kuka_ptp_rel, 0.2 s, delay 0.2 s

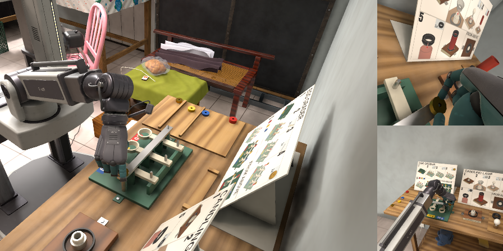R joints 5 112 58 -27 -85 44, 626 -124 74, 0 0 -100, 60 -80 0, 3, tips 15 31 104, 24 66 105, 7 32 70, -8 28 65, -17 31 57. Torso joints 414. Base. Camera 1022 -487 658, -39 69 -61, 83 55 9

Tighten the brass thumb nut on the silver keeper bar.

PTP_REL {A1 -1.78, A2 -0.60, A3 14.5, A4 -4.91, A5 -5.28, A6 10.51}
GRIP(0.0)
SET_thumb({thumb_x 0.9, thumb_y 0.8, thumb_z 0.0})
SET_index({index_x 0.1, index_y 1.3, index_z 1.0})
